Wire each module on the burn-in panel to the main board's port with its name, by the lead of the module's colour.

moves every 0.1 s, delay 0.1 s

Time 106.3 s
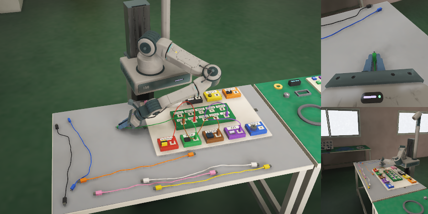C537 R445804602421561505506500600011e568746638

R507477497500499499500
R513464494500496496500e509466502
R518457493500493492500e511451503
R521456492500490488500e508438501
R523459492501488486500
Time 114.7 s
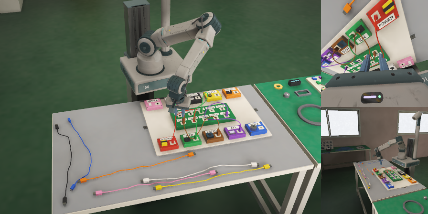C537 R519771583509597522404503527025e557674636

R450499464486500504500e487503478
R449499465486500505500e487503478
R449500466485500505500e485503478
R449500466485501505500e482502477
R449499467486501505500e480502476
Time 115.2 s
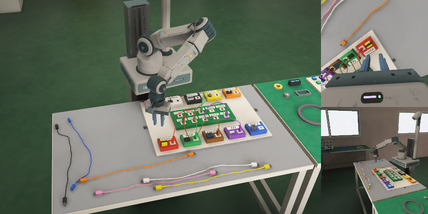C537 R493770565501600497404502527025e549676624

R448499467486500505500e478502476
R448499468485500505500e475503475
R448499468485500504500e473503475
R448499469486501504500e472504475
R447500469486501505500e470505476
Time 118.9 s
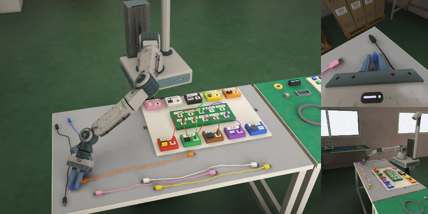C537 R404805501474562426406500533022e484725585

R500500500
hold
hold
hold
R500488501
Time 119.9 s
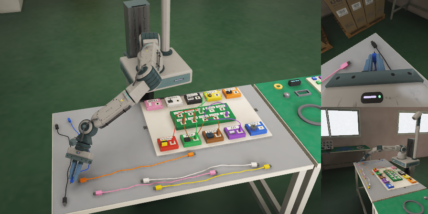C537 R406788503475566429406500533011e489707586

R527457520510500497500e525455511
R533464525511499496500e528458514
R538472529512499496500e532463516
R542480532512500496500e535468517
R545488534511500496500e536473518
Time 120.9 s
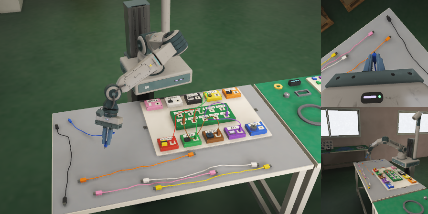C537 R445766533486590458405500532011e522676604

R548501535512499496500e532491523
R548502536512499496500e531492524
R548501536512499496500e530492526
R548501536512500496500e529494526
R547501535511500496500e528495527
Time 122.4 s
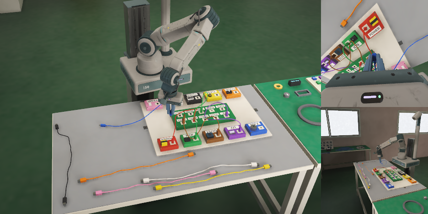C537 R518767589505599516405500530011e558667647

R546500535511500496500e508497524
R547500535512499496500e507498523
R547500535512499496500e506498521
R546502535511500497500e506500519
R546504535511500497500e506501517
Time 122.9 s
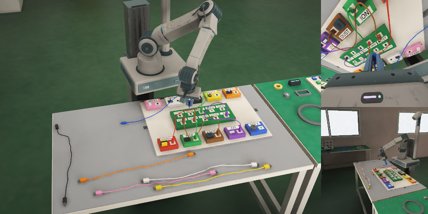C537 R542767607511593535404500529011e561666659

R545509535511499496500e507505514
R544513534511499496500e508509510
R541521532511500496500e511515504
R537528528510500497500e513521498
R529536521509500497500e514527492
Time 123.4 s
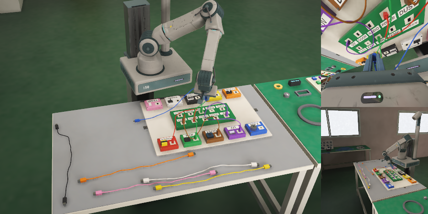C537 R565774625515584552404500528011e567673663

R520539514507500497500e513530488
R510533507
R503523502
R500512501500500500500
hold
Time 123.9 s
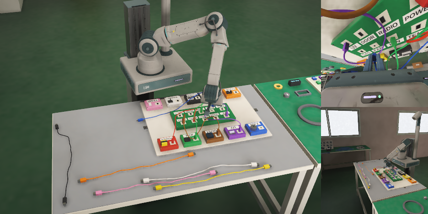C537 R572790630517579559404500528011e571683659

hold
hold
hold
R499505499
R498509499
R498510499501500500500
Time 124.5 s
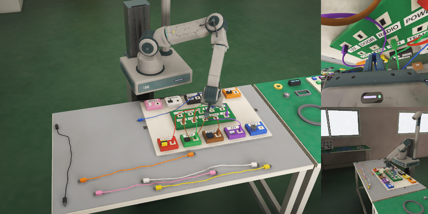C537 R572792630517579559404500528011e571685658

R499507499
R500505500
R500505500
hold
hold
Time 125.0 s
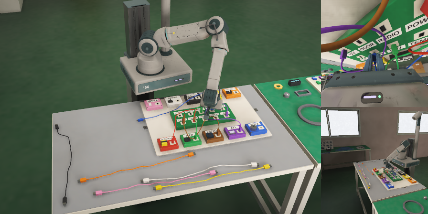C537 R572795630517578560404500528011e572687656

hold
R500506500
R500509500
R500511500
R500511500
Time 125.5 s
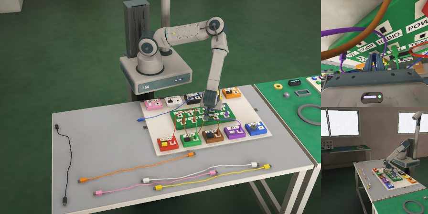C537 R572796630517578561404500528011e572688656

hold
R500510500
hold
hold
R500504500e502501506
R500500500e502499508
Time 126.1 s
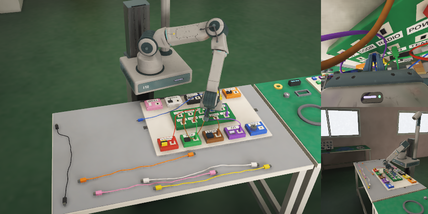C537 R572796630517577561404500528011e572688655

R500499500
hold
hold
R500499500500500500514
hold
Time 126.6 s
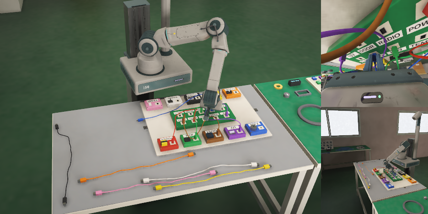C537 R572796630517578560404500528011e572688657

hold
hold
R498496496
R496488490
R492479482500501500500
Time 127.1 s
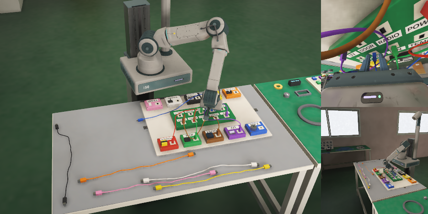C537 R571794628517578560404500528025e572687656

R487471475499501500500
R483470473496503501500
R482474477492506503500e492481505
R481480482489509505500e495482514
R481483485487510505500e496483518
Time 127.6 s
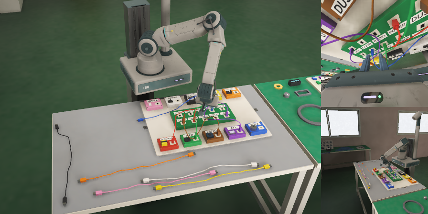C537 R563780616519584550407499536025e567677655

R480485486487511505500
R479487487488511506500
R479489488488510507500
R479491490489509507500
R480493492490508506500e501497517
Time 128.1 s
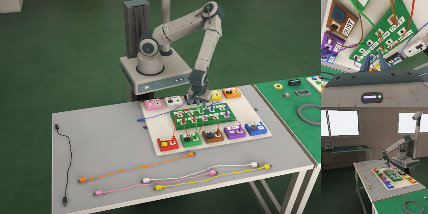C537 R552774610516595527415500552025e565670664

R481494493491507506500
R485496495493506505500
hold
hold
hold
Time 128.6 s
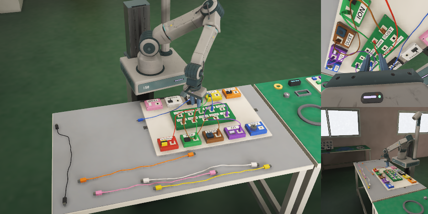C537 R546772608512598517419500559025e566670669

hold
B499500500
B490500500
B477500500
B467500501
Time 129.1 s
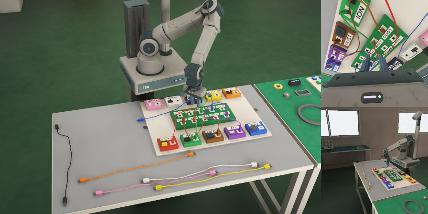C537 R545772611512598517419499559025e564670673

B468500502
B481500502
hold
hold
hold
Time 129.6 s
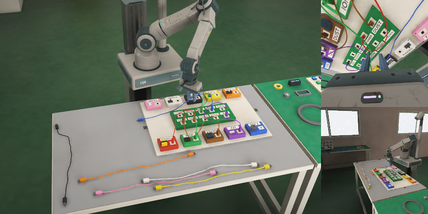C537 R542772619512598517419500559025e561670681

hold
hold
hold
R494499498498502502500 B500500500
R487497497495505504500
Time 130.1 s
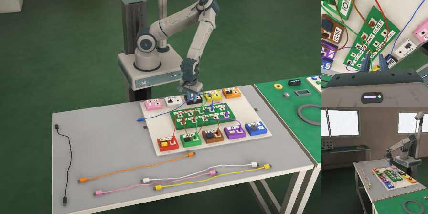C537 R541772619511598516420500560025e561670681

R480496496492508506500
R474496496490510508500
R471497496489511510500e508511521
R470498496489511511500
R470500497490511512500
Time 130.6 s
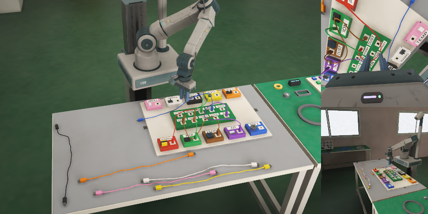C537 R529770617498600498431500572025e564673690

R470500498490511512500
R470501499490511512500
R471501499491511512500
R470503499492511513500e514533512
R471504500492511513500
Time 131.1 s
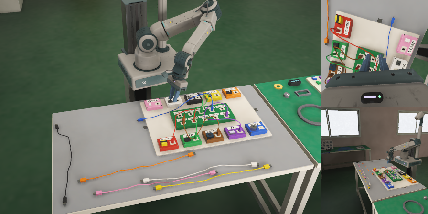C537 R515770616477596485445500584025e568681696

R471506501492511513500
R471507501493511514500
R472509501494512514500
R473510501495511514500
R474513501495511514500
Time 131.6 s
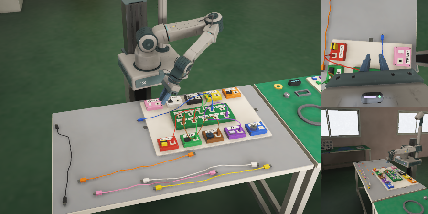C537 R499775617449584481465500594025e575705700

R475515501495511515500
R478518501496511515500e502557500
R480520502497511514500
R481524502498510513500
R482526502498509511500
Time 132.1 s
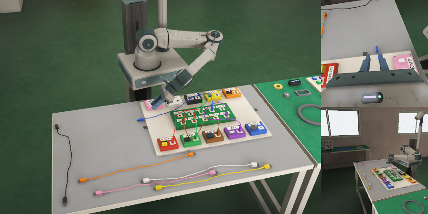C537 R487784618426566488484500599025e576732699

R487524501499505507500
R492519500
R496511500500500500500
hold
hold
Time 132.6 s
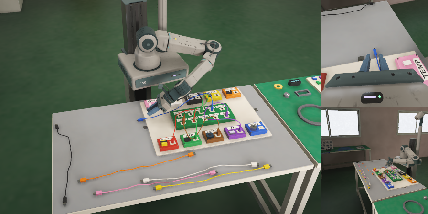C537 R483792618422562491488500599025e574741697

hold
R490505499501497498500
R480512497501493497500e502497488
R474520497501490496500e501499483
R476524497501488496500e500500481
R484521499500492497500e500502487
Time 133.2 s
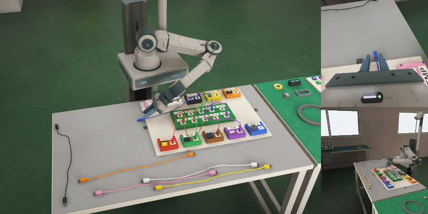C537 R475798617426565484478499598025e575740691

R493514499
R499507500
hold
hold
hold
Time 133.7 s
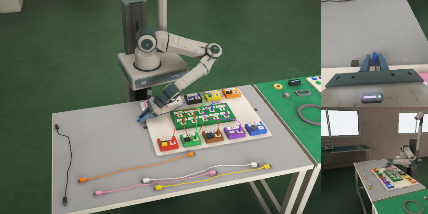C537 R472804617428567480473500596025e574742689

R500500500500500500475
hold
hold
hold
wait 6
R503489500
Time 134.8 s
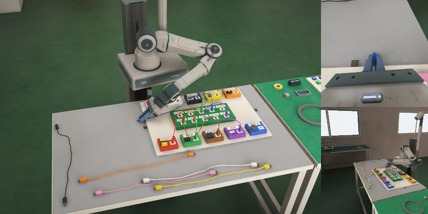C537 R472804617428567480473500596011e574742689

R507476501
R513462502501499496500e505468507
R517454502502498493500e506455507
R522450501503496490500e504445506
R526451501504496489500e501442509
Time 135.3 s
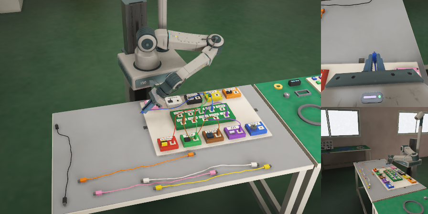C537 R480785617435573480470500595011e577723692

R533454499504496488500e498445514
R538459498505496488500e494451514
R544465496505495488500e492458516
R549470494505495488500e491463515
R553477492505496487500e492468512
